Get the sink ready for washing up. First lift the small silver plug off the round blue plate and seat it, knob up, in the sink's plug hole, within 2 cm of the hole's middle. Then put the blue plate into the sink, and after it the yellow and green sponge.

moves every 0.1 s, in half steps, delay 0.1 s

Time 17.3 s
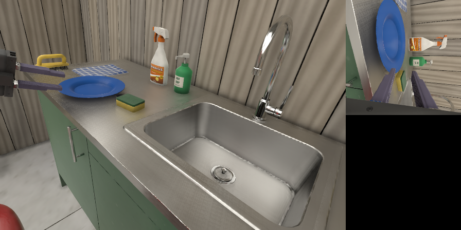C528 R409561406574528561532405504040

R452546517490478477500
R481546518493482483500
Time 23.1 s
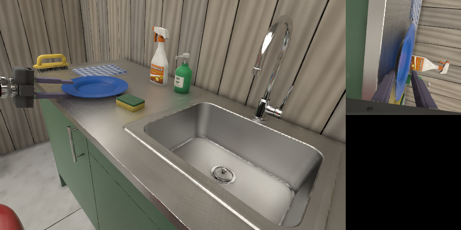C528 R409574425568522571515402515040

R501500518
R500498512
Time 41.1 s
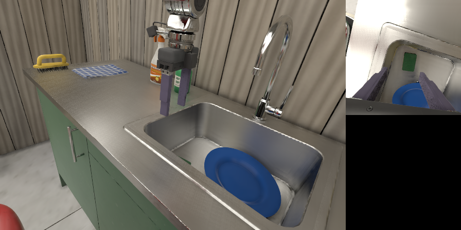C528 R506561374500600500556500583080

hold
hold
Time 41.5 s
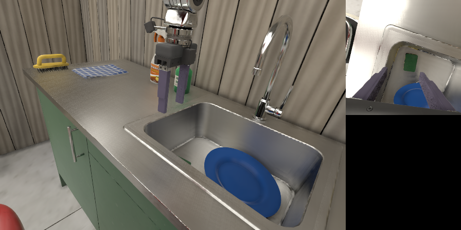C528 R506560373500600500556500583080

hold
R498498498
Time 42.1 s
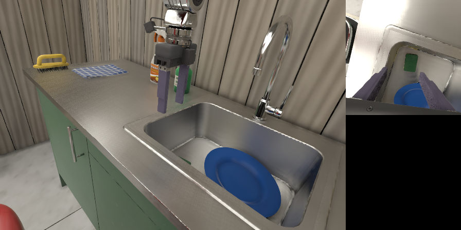C528 R506560373500600500556500583080

hold
hold
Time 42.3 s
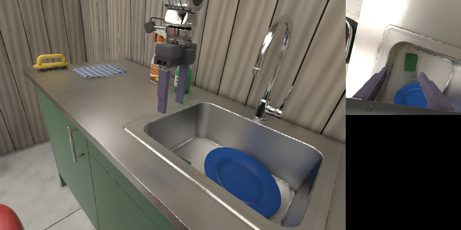C528 R506560373500600500556500583080

hold
hold
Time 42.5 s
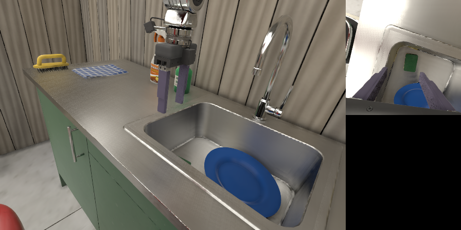C528 R506560373500600500556500583080

hold
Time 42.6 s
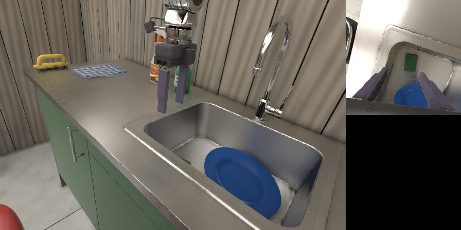C528 R506560373500600500556500583080

hold
hold
hold
hold
hold
R500498500
done
